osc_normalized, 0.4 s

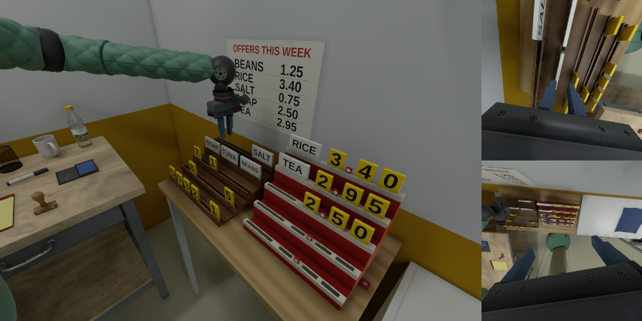R 654 -230 678, 0 0 -100, 0 -100 0, 110. L 777 161 152, 0 0 -100, -95 30 0, 22. Camera 199 -256 474, 72 45 -53, 51 -86 -3

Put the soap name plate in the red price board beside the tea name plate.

[0.000, 0.006, 0.001, 0.000, 0.000, 0.000, -1.00, 0.198, 0.490, -0.172, 0.000, 0.000, 0.000, 0.60]
